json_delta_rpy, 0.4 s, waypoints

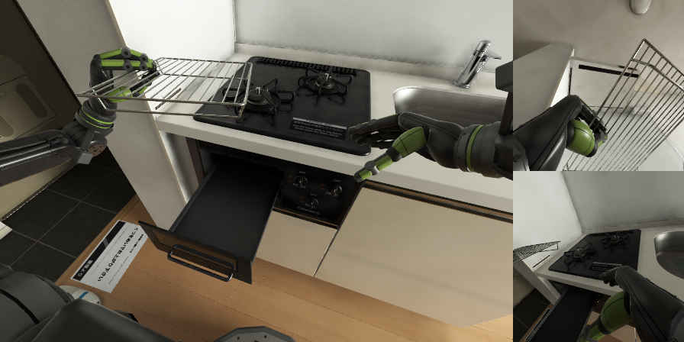R 435 -43 318, -9 76 -64, 99 11 -1, 96, tips 15 -12 123, 21 106 124, 4 106 125, -13 107 122, -28 104 102. L 446 368 403, 64 -76 14, 4 -15 -99, 0, tips 16 -36 123, 21 -48 125, 5 -48 124, -12 -48 121, -28 -49 109. Camera 96 29 575, 66 23 -72, 33 -94 0

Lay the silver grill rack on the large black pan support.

{"right": {"position": {"x": 0.6, "y": -0.5, "z": -0.2}, "rotation": {"roll": 0.1, "pitch": 0.0, "yaw": 0.0}}, "left": {"position": {"x": 121.6, "y": -39.0, "z": 8.9}, "rotation": {"roll": 12.8, "pitch": -0.3, "yaw": 22.3}, "thumb": {"thumb_x": 2.2, "thumb_y": -33.2, "thumb_z": -17.0}, "index": {"index_x": -3.0, "index_y": 25.8, "index_z": -14.9}, "middle": {"middle_x": 0.1, "middle_y": 7.9, "middle_z": -4.3}, "ring": {"ring_x": 0.4, "ring_y": 3.3, "ring_z": -2.2}, "little": {"little_x": 0.8, "little_y": 1.4, "little_z": -0.6}}}
